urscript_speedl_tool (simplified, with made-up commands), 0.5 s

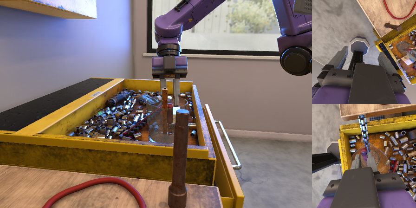R 41 157 525, 3 91 -42, -100 5 4, 23. L 191 -45 198, 0 100 0, -55 0 84, 94. Camera 307, 1 30 96, 100 -2 0

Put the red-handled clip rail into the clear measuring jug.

right: speedl(in_tool([0.028, -0.001, -0.164, 0.00, 0.00, 0.00]), a=5)
right: rq_move(106)
left: speedl(in_tool([0.000, 0.000, 0.000, 0.00, 0.00, 0.00]), a=5)
left: rq_move(0)
